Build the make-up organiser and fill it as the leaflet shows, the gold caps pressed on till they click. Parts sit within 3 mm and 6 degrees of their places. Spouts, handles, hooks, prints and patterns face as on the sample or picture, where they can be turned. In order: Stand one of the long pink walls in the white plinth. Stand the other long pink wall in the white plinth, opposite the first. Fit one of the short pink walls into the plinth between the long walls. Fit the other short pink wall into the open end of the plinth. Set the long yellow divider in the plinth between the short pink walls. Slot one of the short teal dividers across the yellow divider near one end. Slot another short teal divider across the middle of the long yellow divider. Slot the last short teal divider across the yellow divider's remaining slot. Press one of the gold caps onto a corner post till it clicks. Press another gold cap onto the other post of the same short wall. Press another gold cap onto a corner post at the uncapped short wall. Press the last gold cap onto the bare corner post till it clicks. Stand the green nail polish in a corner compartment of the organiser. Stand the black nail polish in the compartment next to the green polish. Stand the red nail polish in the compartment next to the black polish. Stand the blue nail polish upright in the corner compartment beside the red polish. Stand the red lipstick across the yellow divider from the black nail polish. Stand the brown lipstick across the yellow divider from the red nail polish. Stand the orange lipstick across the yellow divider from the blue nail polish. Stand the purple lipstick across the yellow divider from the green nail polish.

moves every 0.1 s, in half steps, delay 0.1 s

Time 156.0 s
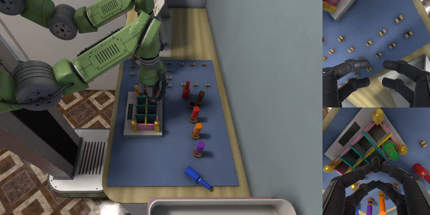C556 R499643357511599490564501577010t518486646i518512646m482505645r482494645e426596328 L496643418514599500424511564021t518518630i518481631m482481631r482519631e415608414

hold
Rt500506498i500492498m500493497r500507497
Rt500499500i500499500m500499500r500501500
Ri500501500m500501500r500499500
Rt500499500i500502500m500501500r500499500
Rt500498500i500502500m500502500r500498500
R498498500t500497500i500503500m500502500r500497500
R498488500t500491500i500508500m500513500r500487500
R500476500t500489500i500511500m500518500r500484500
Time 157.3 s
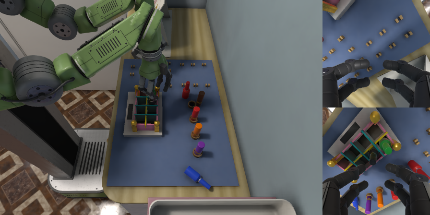C556 R503635359510599491564501577037t518473646i518526647m482525646r482475646e431591330 L495643418514599500424511564021t518518630i518481631m482481631r482519631e415608414

R575498534507502505500
R586498543509502507500
R591498545509500507500
R588500543509500505500
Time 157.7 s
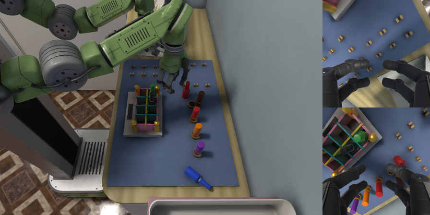C556 R521635368503600496565501576037t518473646i518526647m482526646r482474646e449583337 L496643418514599500424511564021t518518630i518481631m482481631r482519631e415608414

R577510536506502503500
R562520530506502503500
R539522519
R519518508
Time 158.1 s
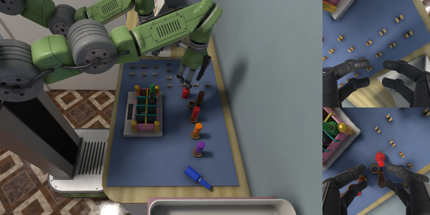C556 R533638374499600499566501575037t518473646i518526647m482526646r482474646e462577342 L496643419514599500424511564021t518518630i518481631m482481631r482519631e414608414

R504510501
R498502498502500498500
hold
R498500498
